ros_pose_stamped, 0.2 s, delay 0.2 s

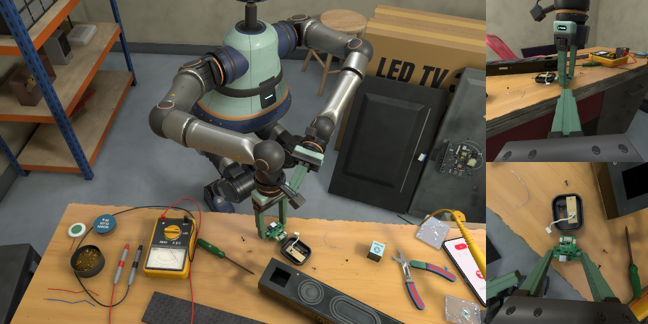R 544 -369 750, 15 -1 -99, -7 -100 0, 57. L 508 -272 765, 36 -91 -23, -93 -37 1, 0. Camera 868 -744 1521, -51 44 -74, 65 76 0
right_pose: {position: {x: 0.5439, y: -0.3689, z: 0.7497}, orientation: {x: 0.997, y: -0.035, z: 0.073, w: 0.002}}
right_gripper: {position: 0.0567}
left_pose: {position: {x: 0.5079, y: -0.2718, z: 0.7646}, orientation: {x: 0.648, y: -0.439, z: 0.513, w: 0.352}}
left_gripper: {position: 0.0000}

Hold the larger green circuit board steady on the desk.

right_pose: {position: {x: 0.5417, y: -0.3692, z: 0.7468}, orientation: {x: 1.000, y: -0.022, z: 0.003, w: 0.002}}
right_gripper: {position: 0.0538}
left_gripper: {position: 0.0014}
